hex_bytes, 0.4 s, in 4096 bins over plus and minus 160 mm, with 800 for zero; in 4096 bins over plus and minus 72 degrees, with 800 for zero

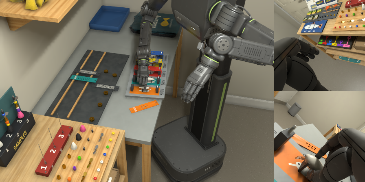R 21 1102 1254, -6 91 -41, 0 -41 -91, 13, tips 13 21 105, 13 57 106, 5 37 63, -8 34 55, -17 33 50. L 192 757 829, 0 100 0, 77 0 64, 81, tips 13 10 103, 18 -89 104, 3 -90 105, -11 -90 102, -24 -88 86. Base. Camera 1963, -1 67 74, 100 2 0

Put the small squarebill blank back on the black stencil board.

7F78037FA800800800FFF8018238018057B47EC800800800800800800800800800800800800800800800000800800800800800800800800800800800800800800800800800800
